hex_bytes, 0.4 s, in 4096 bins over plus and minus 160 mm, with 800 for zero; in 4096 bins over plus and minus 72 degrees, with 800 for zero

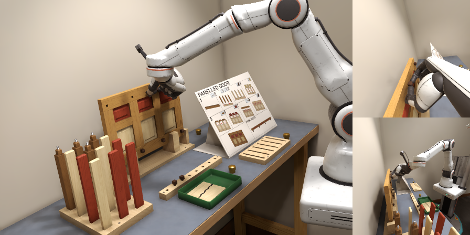R -116 320 1352, -51 65 57, 72 -3 69, 1, tips 24 51 154, 26 83 157, 9 64 89, -14 61 79, -31 60 72. Base. Camera 610, -3 30 95, 99 11 0

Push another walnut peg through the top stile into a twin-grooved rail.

767846749800800800EC27FE7A88067F284C8028007E48788037DF8477FD7E683C800800800
